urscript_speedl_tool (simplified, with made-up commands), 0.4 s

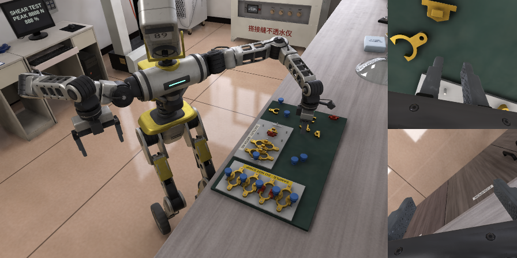R -341 584 669, 0 100 0, 87 0 49, 110. L 420 821 963, -1 100 0, -40 0 -92, 26. Base. Camera 881, -5 63 78, 100 8 0

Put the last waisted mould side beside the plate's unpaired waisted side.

right: speedl(in_tool([0.000, 0.000, 0.000, 0.00, 0.00, 0.00]), a=5)
right: rq_move(0)
left: speedl(in_tool([0.129, -0.072, 0.002, 0.01, 0.00, -0.10]), a=5)
left: rq_move(194)
set_base([0.000, 0.000, 0.000])
